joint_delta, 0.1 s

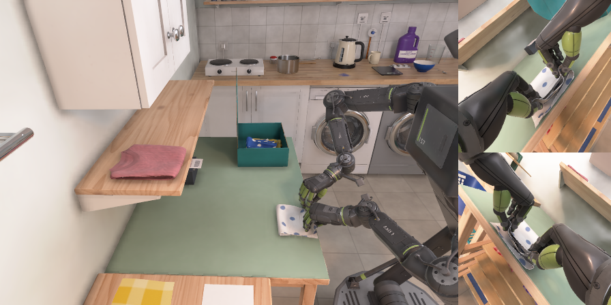R joints 72 39 -120 119 -17 -55 103, 437 -51 852, 36 20 -91, 79 45 41, 0, tips 15 40 124, 21 51 126, 4 48 126, -12 47 122, -27 49 109. L joints 47 42 -89 117 -10 -50 77, 442 39 848, 35 -19 -92, -80 45 -40, 0, tips 16 -36 125, 22 -49 125, 5 -45 124, -13 -47 122, -28 -49 109. Torso joints 458. Base. Camera 667 852 1625, 6 -86 -51, -100 -5 -3

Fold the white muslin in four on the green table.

R508496498497527507492500t505538478i497475488m501487493r500501500l500500500 L509499496499528497490500t504459477i496523488m500510494r500499500l500499500 B500500500
